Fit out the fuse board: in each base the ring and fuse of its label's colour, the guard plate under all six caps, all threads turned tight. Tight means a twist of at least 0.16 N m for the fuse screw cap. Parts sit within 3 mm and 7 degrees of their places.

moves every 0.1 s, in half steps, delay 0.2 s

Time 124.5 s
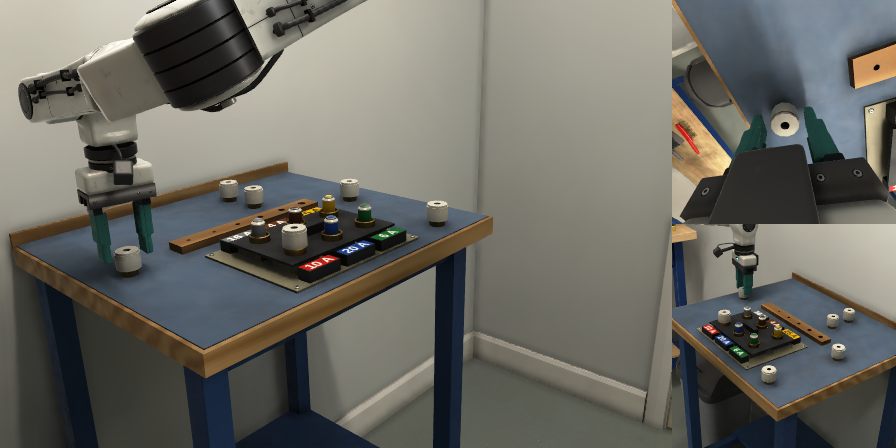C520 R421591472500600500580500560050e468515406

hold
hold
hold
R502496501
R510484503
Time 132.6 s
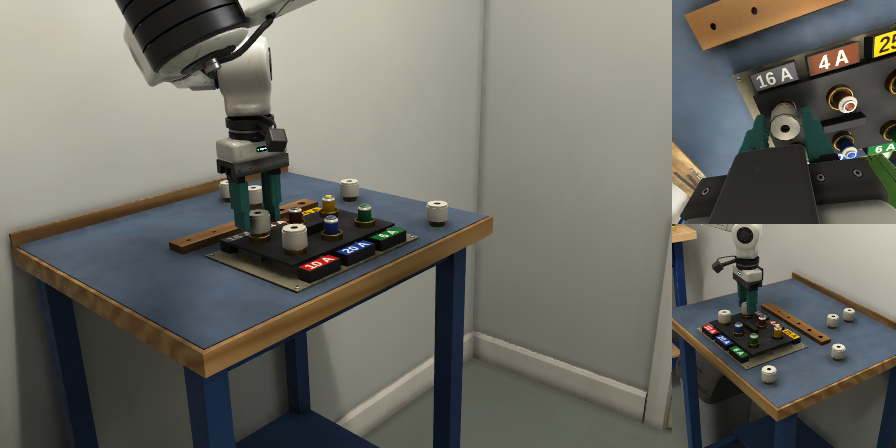C520 R468585485500600500568500573044e467508404

R502500501500378500500
R500500500500378500500e538562501
R500498500500378500500
R500500500500378500500
R500500500500380500482e545562514
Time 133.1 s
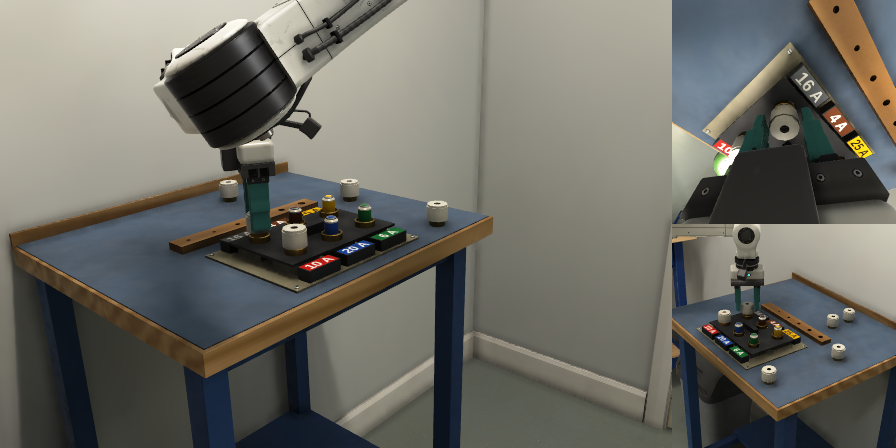C520 R468585485500600500453500589044e479528403

R500500500498418499500
R500500500500466500500
hold
R500498500499500502500
hold
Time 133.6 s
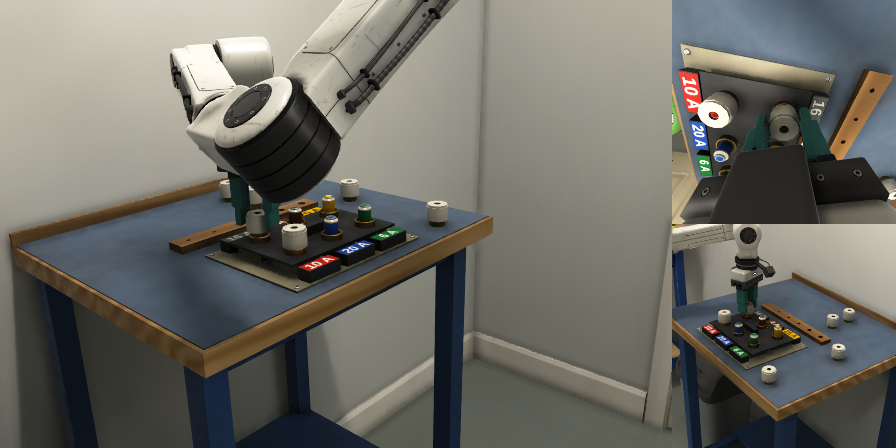C520 R468585485500600500407500537036e485537405

hold
hold
R499498502500550500500
R499500502500600500500e459444487
R500500500500620500500
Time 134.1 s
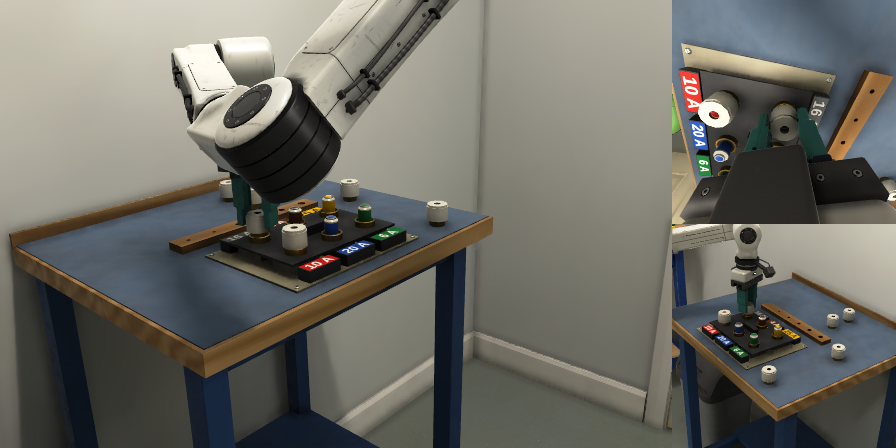C520 R468585485500600500408500540035e485537405

R500500500500622500500e454432493
R500500500500624500500
R500500500500622500500e458434502
R500500500500622500500
R500500500500622500500
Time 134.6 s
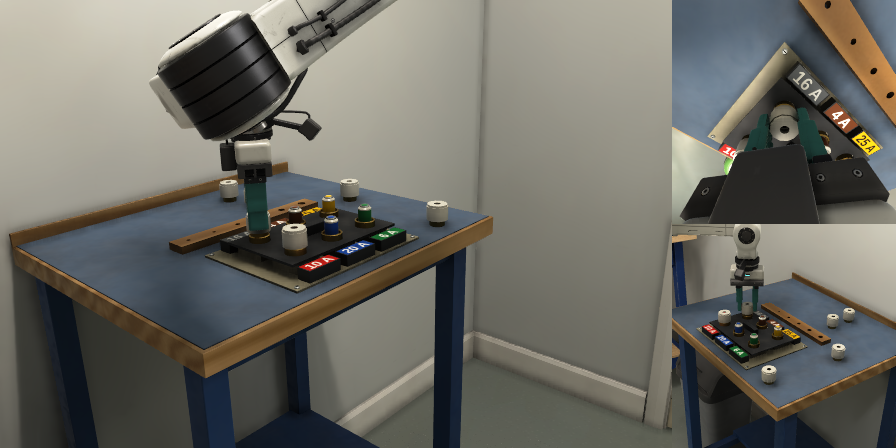C520 R468585485500600500494500600035e474521403

R501500498502622501500e467438509
R501500498502622501500
R501500498500624500500
R501500498499622502500
R501500498499622502500e475448520
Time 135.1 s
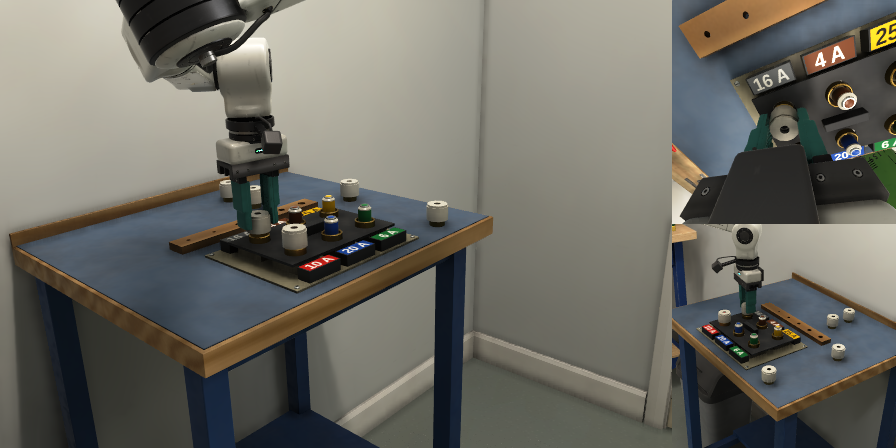C520 R468585485500600501587499550035e465505405

R501500498499622502500
R499500497499622502500
R499500497499622502500e479450525
R499500497499622502500
R498500499499624502500
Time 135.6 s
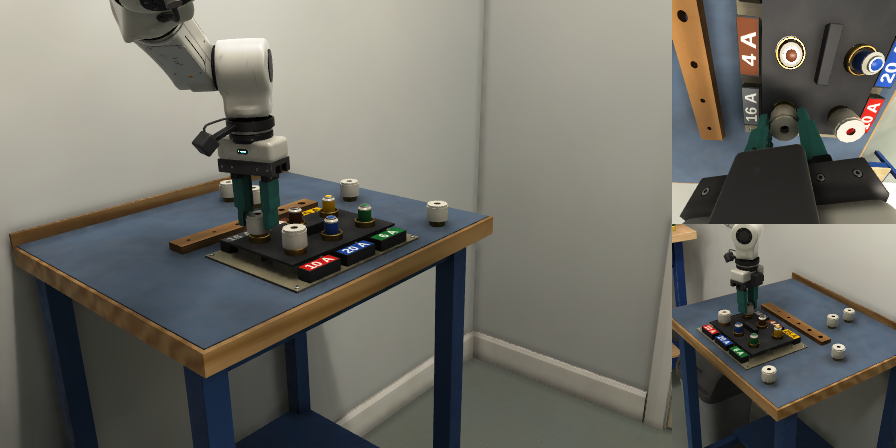C520 R468585485501600500576500435035e458490412

R498500499499624502500
R498500499502622501500e487458527
R498500499502622501500
R498500499501622503500
R498500499502622501500e492466527
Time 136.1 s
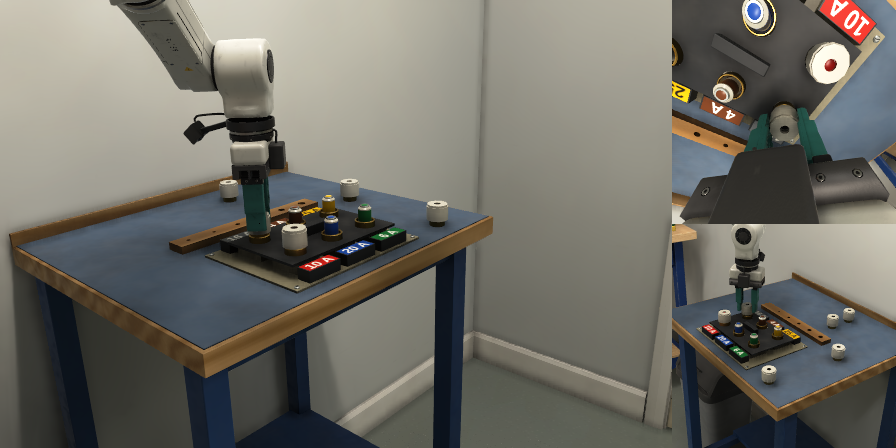C520 R468585485501600500486500401034e455481418

R498500499500614500510
R497500501499574502509
hold
R499498502500504500500
hold
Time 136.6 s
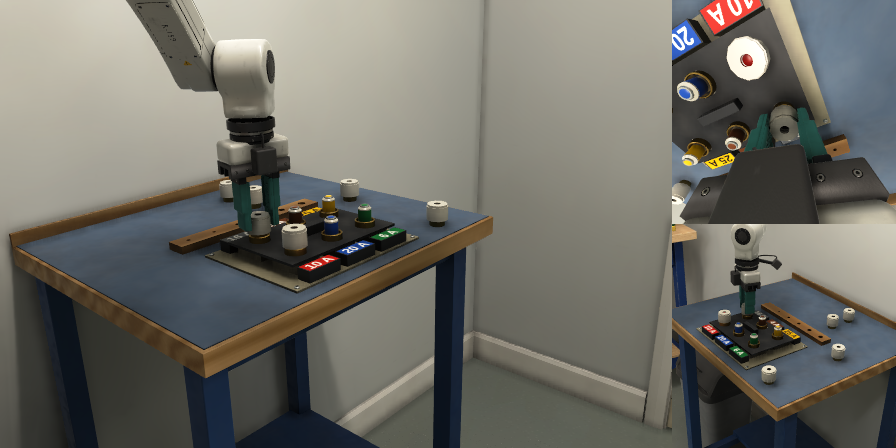C520 R468585485500600500414500448034e453473424

R500500500
R500500500500492500500
R501500498500450500500
R501500498500404500500e506522476
R500500500500382500500
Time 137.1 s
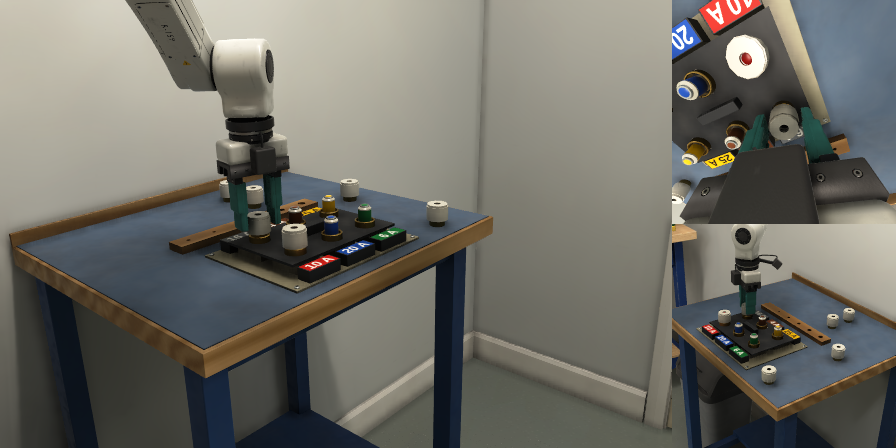C520 R468585485500600500418500443043e453473424

R499498502500378500500
R502500501500378500500
R501500498500378500500e512534475
R500500500500378500500
R499500502499378502500
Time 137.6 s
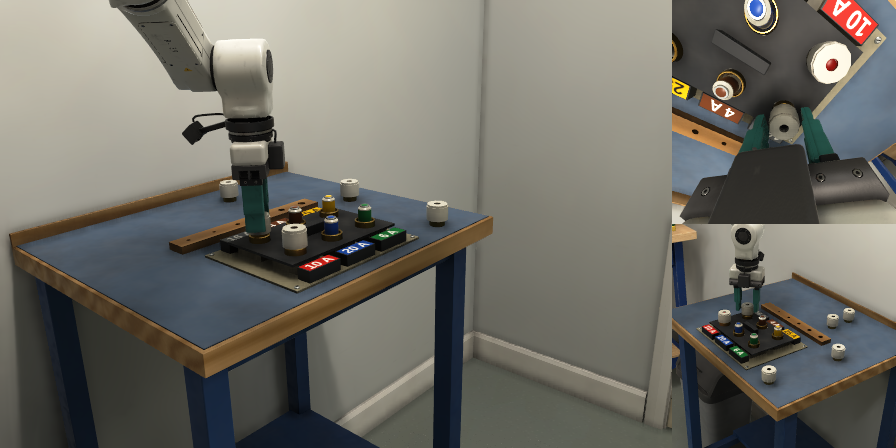C520 R468585485500600500510500401043e455482417

R502500501498376499500
R502498501500376500500e517542477
R500500500500378500500
R500500500500378500500
R500500500500378500500e521548482
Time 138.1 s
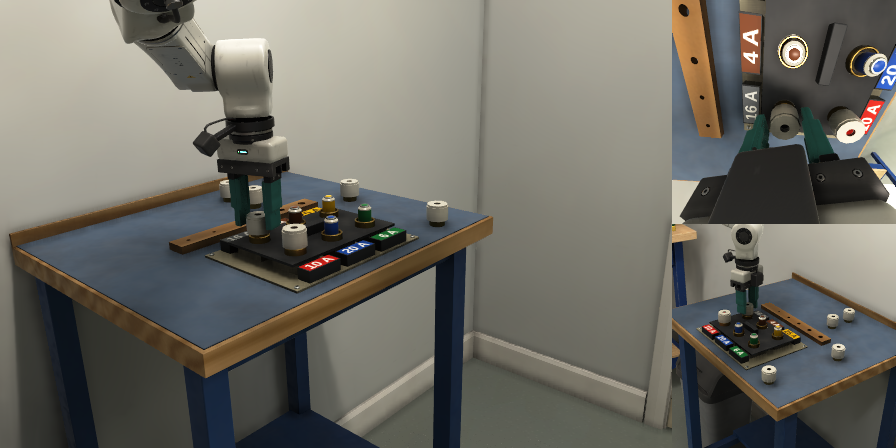C520 R468585485500600500594500466043e459492410

R500500500500378500500
R502500501500378500500
R501498498500376500500e528552486
R500498500500378500500
R500500500500378500500
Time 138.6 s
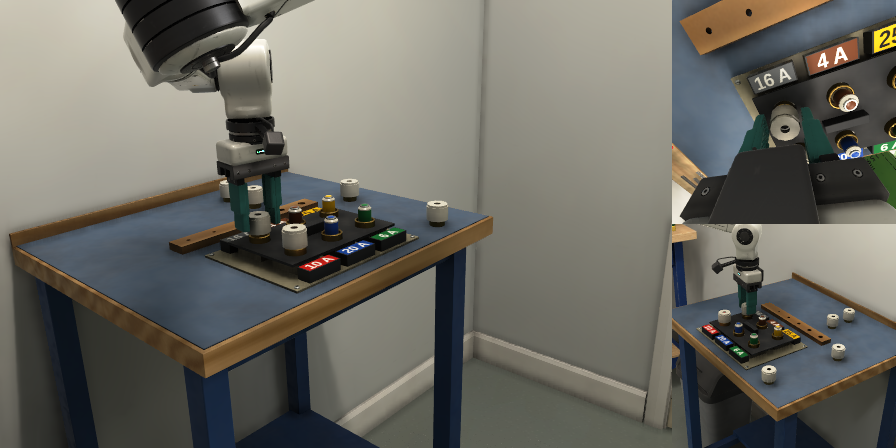C520 R468585485500600500572500570043e466506405

R502502501500378500500e535562494
R500500500500378500500
R500500500500376500500e539560499
R500500500500376500500
R500500500500378500500
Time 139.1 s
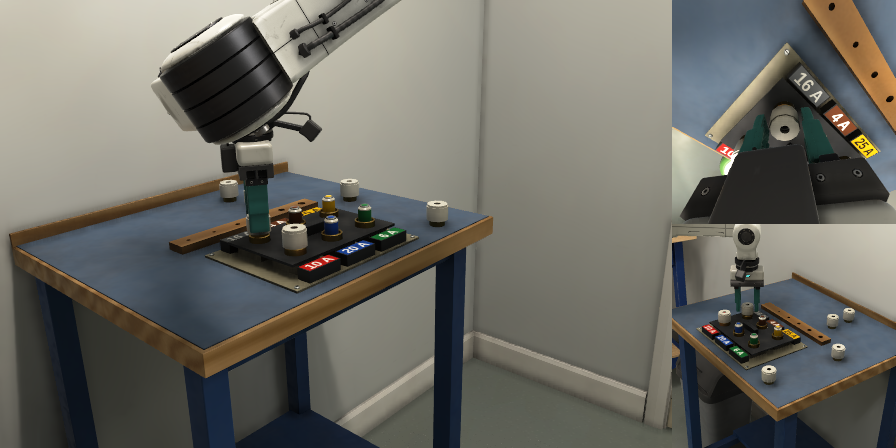C520 R468585485500600500457500591043e477525403

R502500501500378500500e548566513
R502498501500378500500
R500498500500386500482e547558522
R500500500500428500500
R500500500500472500500
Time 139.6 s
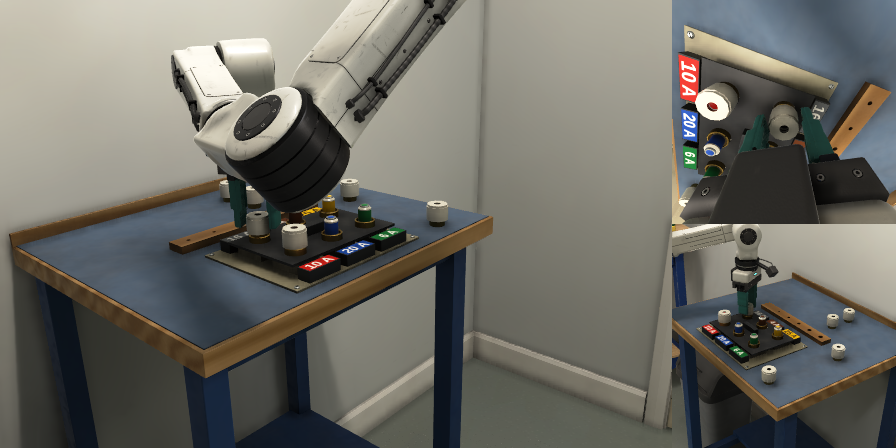C520 R468585485500600500401500513043e487539406

hold
hold
hold
hold
hold
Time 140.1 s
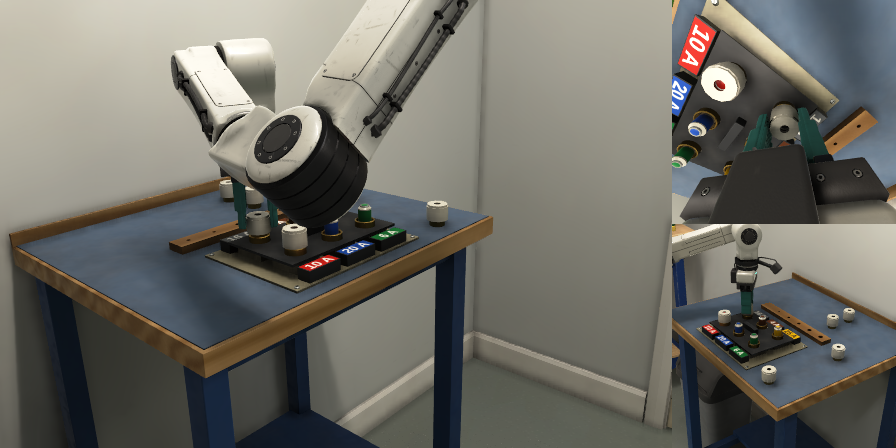C520 R468585485500600500400500491036e492544408

R500500500500550500500
R500500500500600500500e454444479
R500500500499620502500
R500500500499622502500e445430483
R500500500499622502500
R500500500500620500500
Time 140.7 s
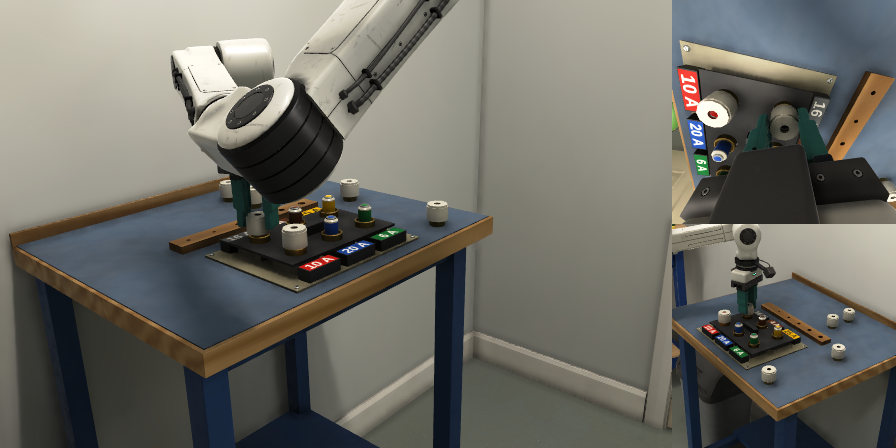C520 R468585485500600500416500555036e482531404

R500500500500620500500e456434496
R500500500500622500500
R500500500501622503500
R500500500501620503500e464438507
R500500500500620500500
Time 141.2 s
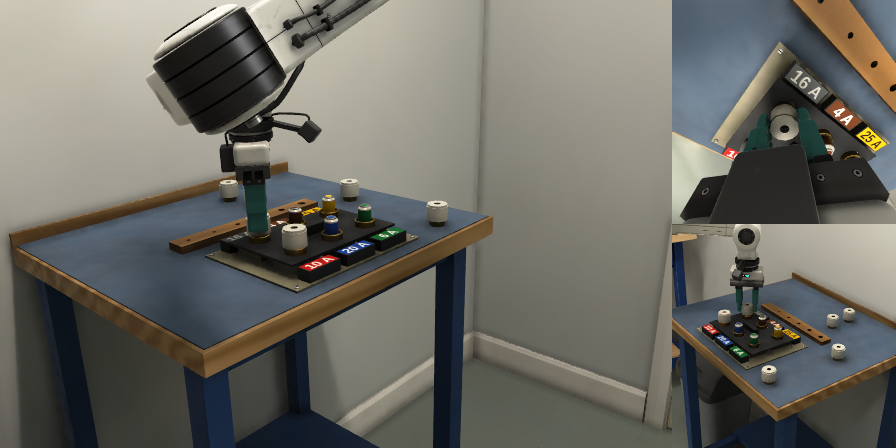C520 R468585485501600500501500600036e472518403

R500500500500620500500
R500500500500622500500e471444516
R500500500500622500500
R500500500500620500500
R500500500500620500500e477450521
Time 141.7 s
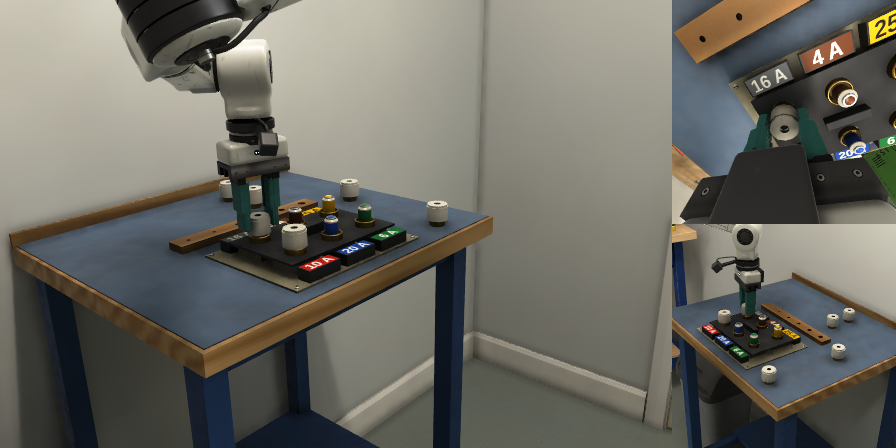C520 R468586485500600500594500534036e462500407

R500500500500622500500
R500500500500622500500
R498500499500620500500e482454524
R498500499500620500500
R498500499500622500500
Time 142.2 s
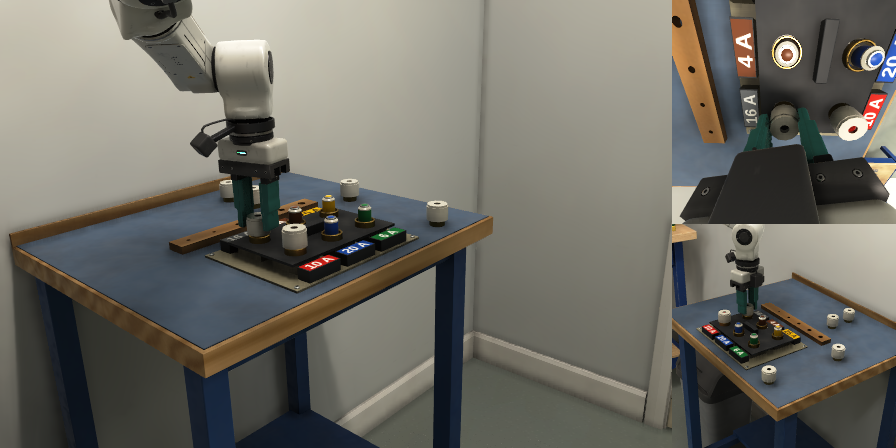C520 R468586485500600500580500440036e458490412

R498500499502622501500e488460525
R498500499502620501500
R498500499500620500500
R500500500502620501500e491466529
R500500500502614501510
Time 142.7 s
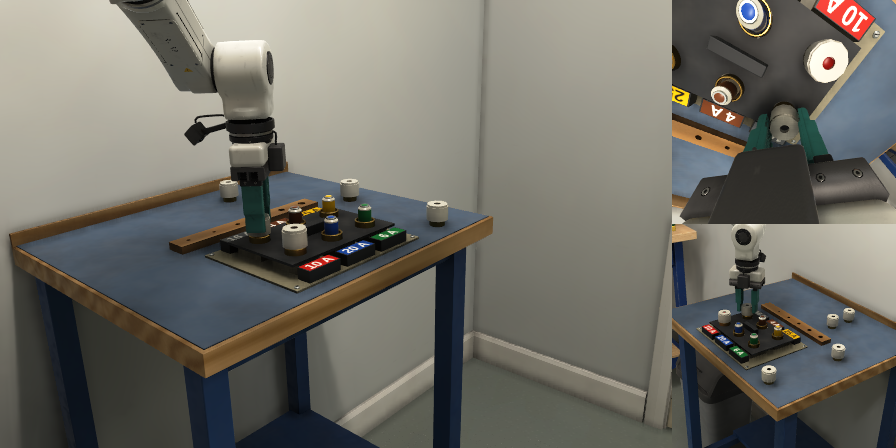C520 R468586485501600500482500402036e454479419

R500500500502572501508
R500500500500528500500
hold
R500500500500492500500
R500500500502452501500
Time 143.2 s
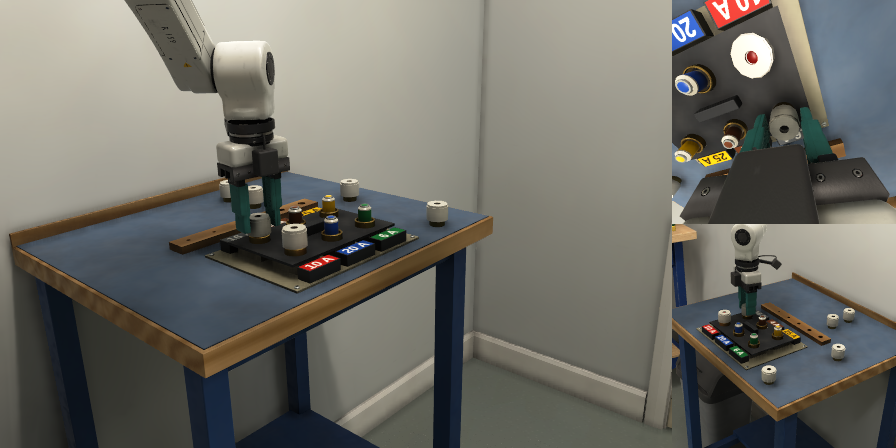C520 R468586485500600500419500441046e453473425

R500498500500412500500e506524481
R500498500500392500500
R500500500500388500500
R500500500500386500500e509530475
R500500500500386500500
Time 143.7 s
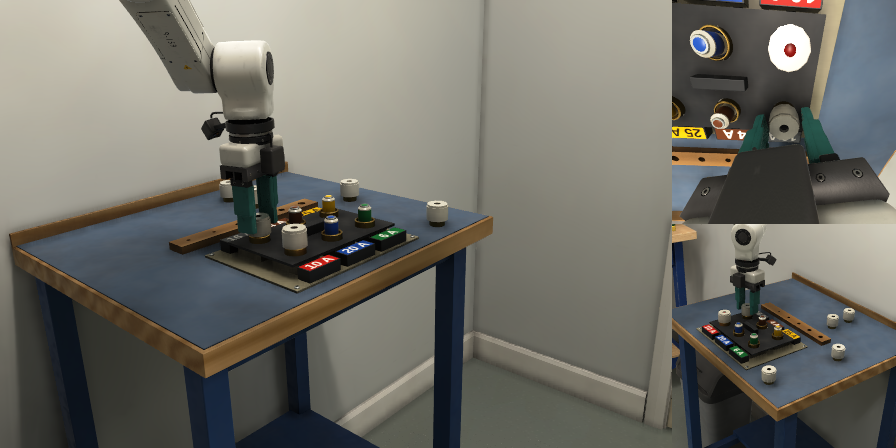C520 R468586485500600500469500405044e454480419

R500500500500386500500
R501500498500386500500
R502498501500388500500e513536480
R502500501498388499500
R500500500498386499500
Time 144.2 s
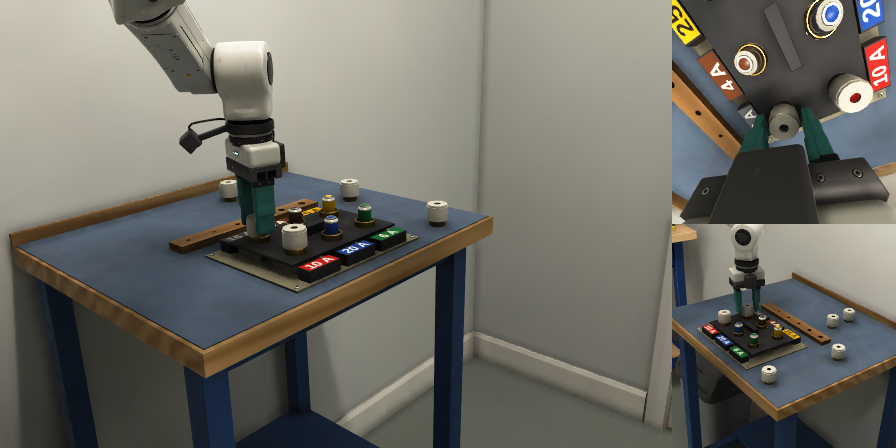C520 R468586485500600501559500419044e457487413

R500500500500386500500e519542478
R500500500500388500500
R500500500500394500482
R500500500500432500500
hold
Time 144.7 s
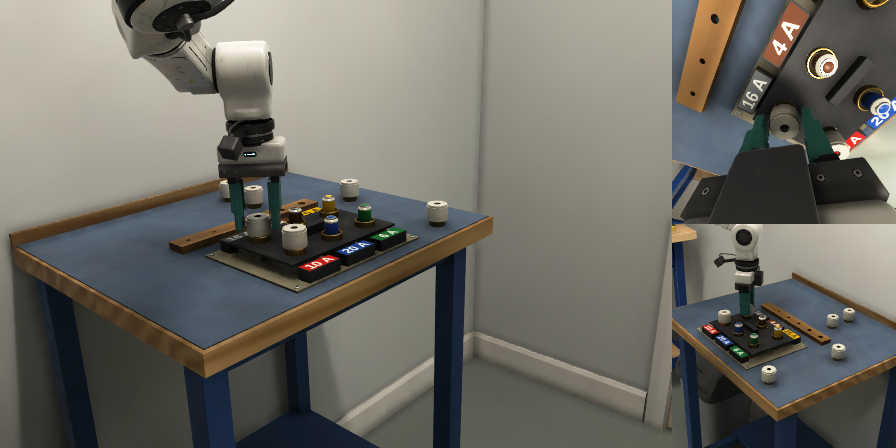C520 R468586485500600500600500509044e462498408

R500498500500496500500
hold
hold
R500498500500508500500
R500500500500546500500e487476511
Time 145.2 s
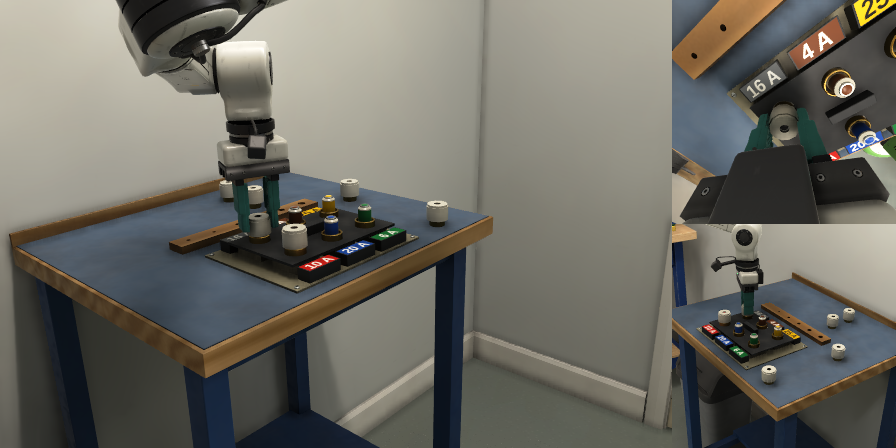C520 R468586485500600501592500538034e464503406

R500500500499584502500
R500500500499604502500
R500500500500608500500
R500500500500608500500e479454525
R500500500499608502500
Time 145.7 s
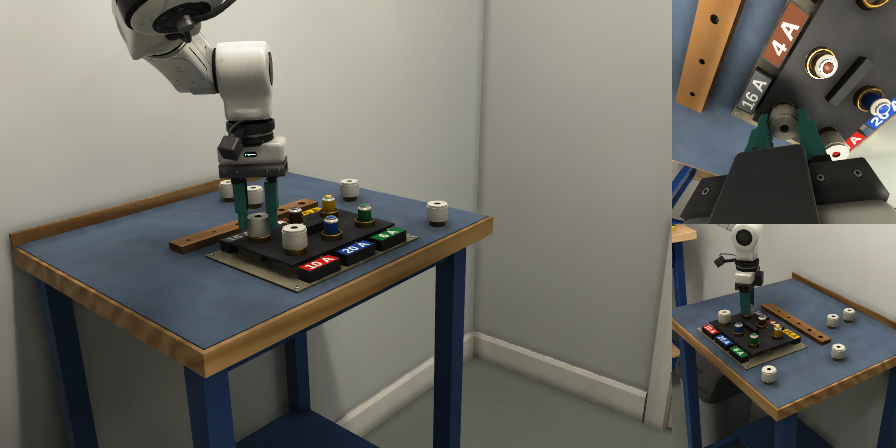C520 R468586485500600500599500489034e461496409

R500500500499610502500
R500500500500610500500
R500500500500608500500e485460526
R500500500502604501500
R500500500502584501500
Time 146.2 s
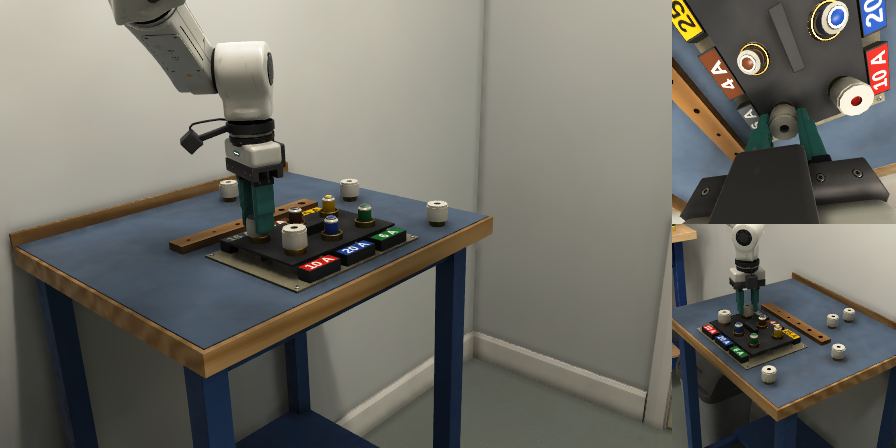C520 R468586485500600500536500407034e455484417

R500500500500560500500
R500500500500534500500
hold
hold
hold
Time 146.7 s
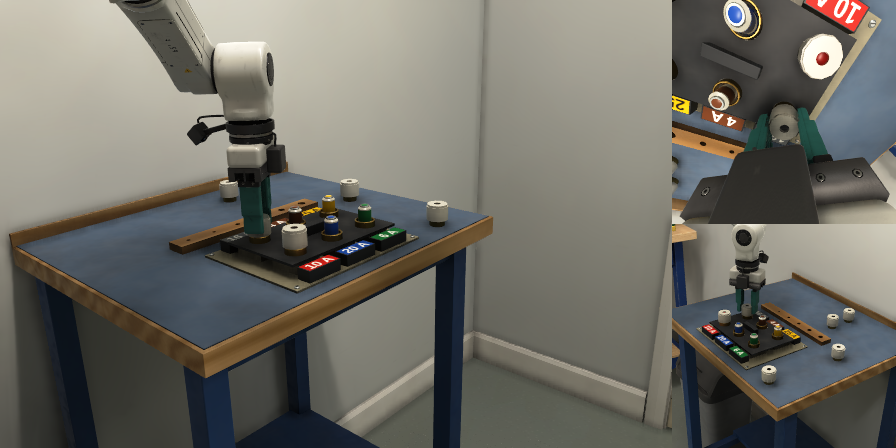C520 R468586485500600499483500402035e454480420

R501500498500504500512
hold
hold
hold
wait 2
R501482503
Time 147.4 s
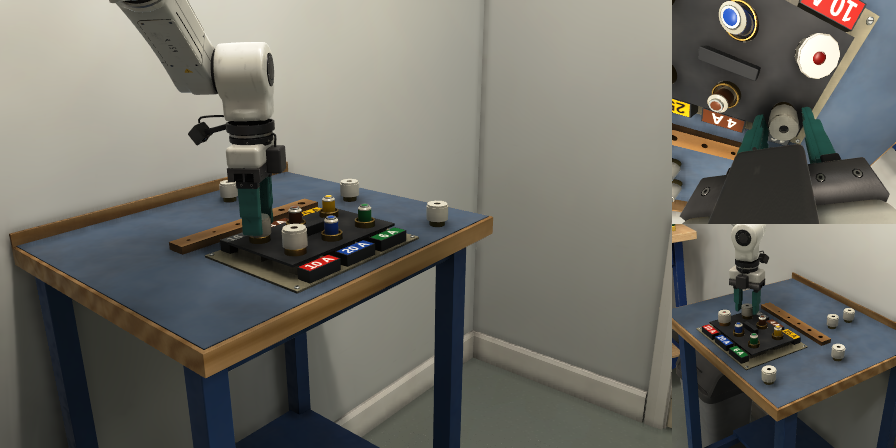C520 R468586485500600500481500402047e454480419

R500456504e501464498
R493442526500482500503e497462510
R478448564500448500500e488484539
R470468595500422500500e479512566
R467484610500414500500e477522583
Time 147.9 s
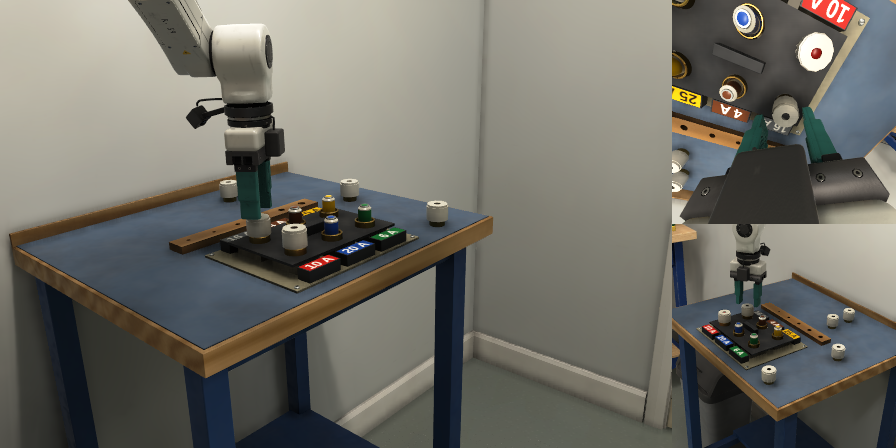C520 R467578489500600500490500401047e453474423

R467500612500412500500e479532591
R465510613500412500500
R465516613500414500500
R465516613500414500500e497536599
R465520613501414503500e504532600
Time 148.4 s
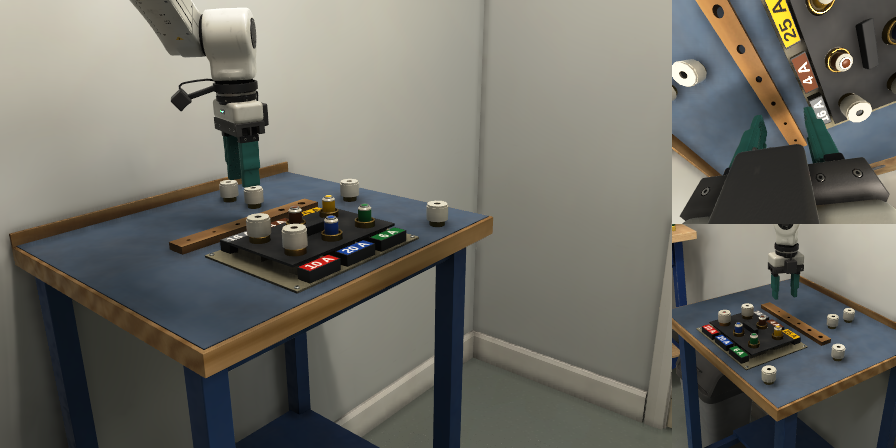C520 R459576515501600500557499418050e449481441

R466522611501414503500e511532604
R467524610502414501500e518538604
R466524607502412501500e525538603
R468524594499412502500e530532594
R476520576499414502500e530526578
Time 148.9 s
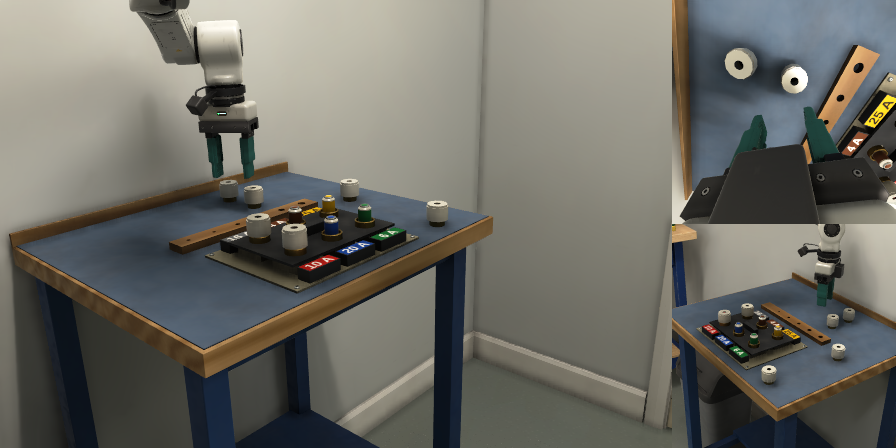C520 R449582548501600500600499491050e453493474

R484512549501434503500e521518548
R491504520502466501500e509508517
Re501500503
hold
hold
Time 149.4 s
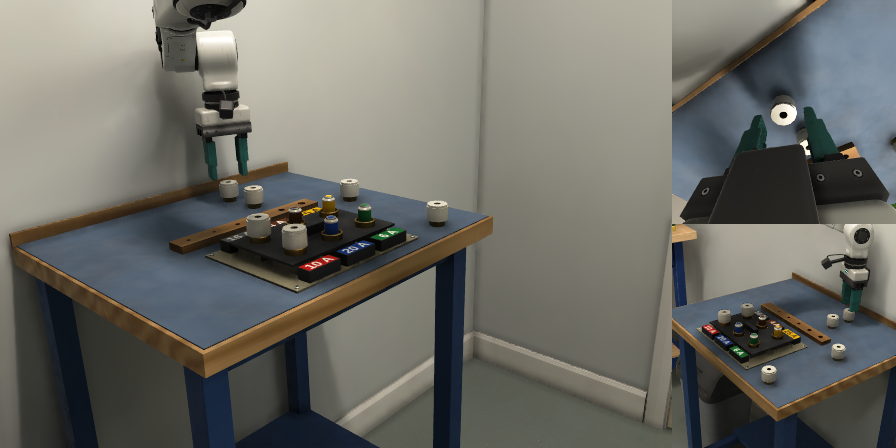C520 R444585562501600500590500544050e457497486

R500518500
R500534500
R500536500
R500526500499500502475
R500516500
